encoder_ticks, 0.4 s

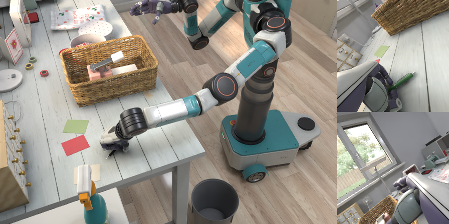R joints 40 14 -22 142 -3 -77 95, 559 -63 988, 68 70 -21, 73 -64 22, 93, tips 15 -10 122, 21 103 119, 4 105 123, -13 105 119, -28 101 98. L joints 84 39 -43 31 81 -75 -56, 722 432 746, -4 3 -100, -78 62 5, 1, tips 17 -33 104, 18 -62 104, 6 -36 87, -9 -31 79, -18 -32 71. Torso joints 207. Camera 662 1209 1670, -11 -70 -70, -99 17 -1
2503,2212,1799,3660,2014,1170,3132,93,15,-10,122,21,103,119,4,105,123,-13,105,119,-28,101,98,3007,2491,1558,2400,2966,1197,1406,1,17,-33,104,18,-62,104,6,-36,87,-9,-31,79,-18,-32,71,207

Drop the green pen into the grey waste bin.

2505,2211,1798,3657,2014,1172,3131,93,15,-10,122,21,103,119,4,105,123,-13,105,119,-28,101,98,3006,2493,1557,2400,2965,1196,1406,0,17,-37,104,19,-56,103,6,-37,87,-9,-31,78,-18,-32,71,207
